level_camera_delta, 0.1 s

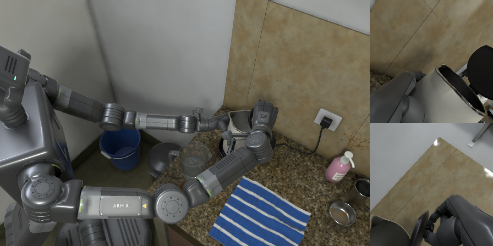R 254 853 704, 22 76 61, 16 -65 75, 3, tips 15 33 124, 16 56 126, 7 45 62, -10 43 55, -22 42 51. L 214 1009 738, 81 17 -56, -57 1 -82, 96, tips 16 35 108, 22 -114 119, 5 -115 121, -13 -117 115, -28 -108 99. Camera 1139, -1 79 61, 100 1 0

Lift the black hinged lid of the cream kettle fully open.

R509501495513501508497t504515495i502485494m500500500r500500500l501500501 L500504499499500500500t497492505i499510504m499507502r501500500l499500500
